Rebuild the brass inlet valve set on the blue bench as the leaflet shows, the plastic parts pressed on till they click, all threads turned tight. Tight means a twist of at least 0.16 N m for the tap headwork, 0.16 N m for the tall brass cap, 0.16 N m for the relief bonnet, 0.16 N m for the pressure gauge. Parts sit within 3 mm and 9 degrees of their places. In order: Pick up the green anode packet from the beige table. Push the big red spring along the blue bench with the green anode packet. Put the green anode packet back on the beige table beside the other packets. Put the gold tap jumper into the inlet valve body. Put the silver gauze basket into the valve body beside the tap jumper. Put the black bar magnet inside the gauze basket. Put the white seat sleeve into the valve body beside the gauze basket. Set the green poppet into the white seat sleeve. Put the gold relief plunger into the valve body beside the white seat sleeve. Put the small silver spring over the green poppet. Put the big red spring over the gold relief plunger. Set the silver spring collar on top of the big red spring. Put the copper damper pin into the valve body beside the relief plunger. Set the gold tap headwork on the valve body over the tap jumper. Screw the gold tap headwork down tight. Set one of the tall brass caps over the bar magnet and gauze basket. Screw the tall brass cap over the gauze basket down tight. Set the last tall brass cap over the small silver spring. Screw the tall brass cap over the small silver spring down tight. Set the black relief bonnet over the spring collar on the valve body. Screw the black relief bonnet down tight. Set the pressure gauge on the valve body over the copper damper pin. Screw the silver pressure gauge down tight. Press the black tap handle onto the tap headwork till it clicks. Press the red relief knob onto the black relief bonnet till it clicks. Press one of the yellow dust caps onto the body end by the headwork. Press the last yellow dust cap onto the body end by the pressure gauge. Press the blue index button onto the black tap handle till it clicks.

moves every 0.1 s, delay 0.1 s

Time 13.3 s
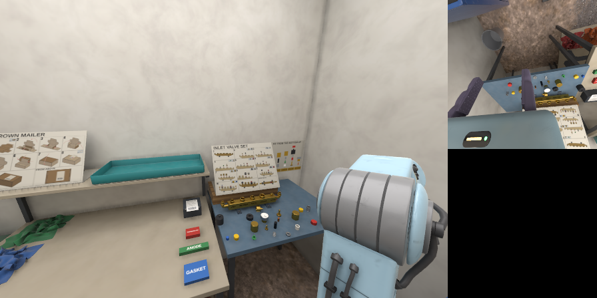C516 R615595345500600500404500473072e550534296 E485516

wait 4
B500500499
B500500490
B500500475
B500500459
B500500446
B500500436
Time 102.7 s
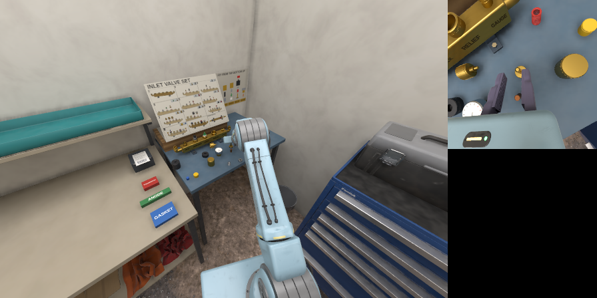C539 R514647460484567573598500522023e524567354 E487538

R497517505500500500494
R499512501
hold
R499500499
hold
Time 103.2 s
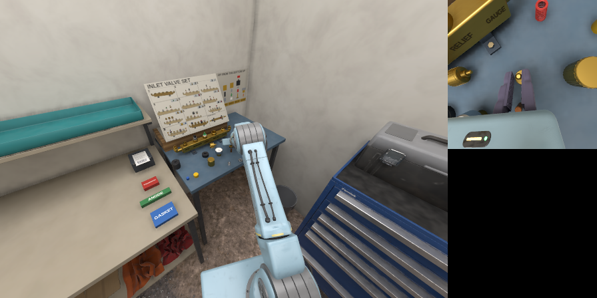C539 R512653462484567572598500522014e523573357 E487538

hold
R500500500500500500486
hold
hold
hold
hold
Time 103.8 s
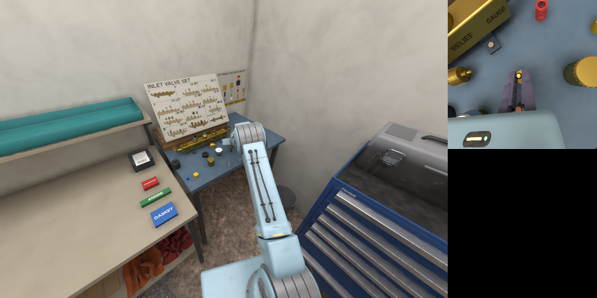C539 R512653461484567572598500522008e523573357 E487538

hold
R500499501
R499490501
R496480502
R485473508500499500500
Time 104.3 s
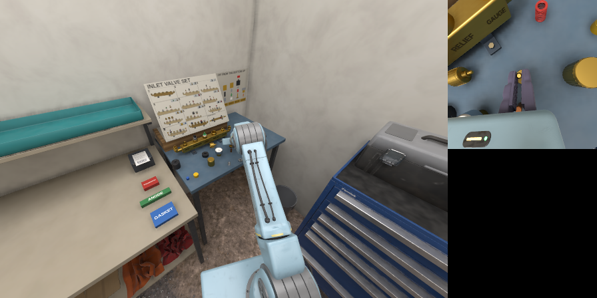C539 R512652462484567572598500522008e522573356 E487538

R473473516500498500500
R466473520500498500500
R465472521500498500500
R465473521501498500500
R466474521501498500500
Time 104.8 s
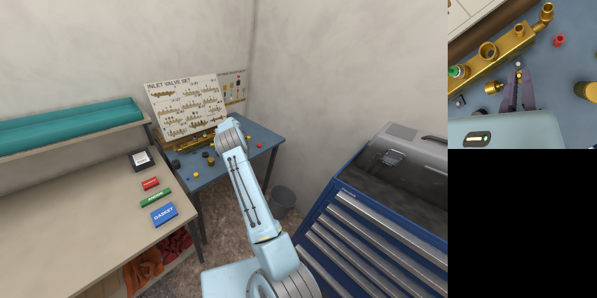C539 R499637469481567572597500525008e506579355 E487538

R471481517
R477487514500499500500
R480490513
R485498509500499500500
R491513504
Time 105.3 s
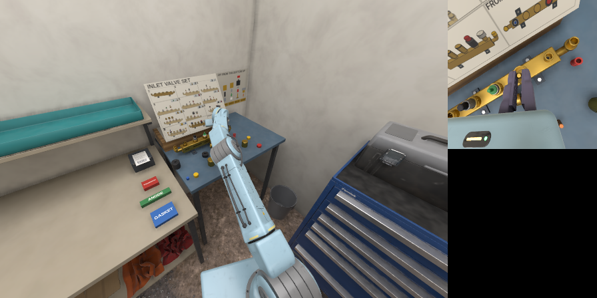C539 R484627478480567571596500527008e505594361 E487538

R497515502501499500500
R500509501
hold
hold
hold
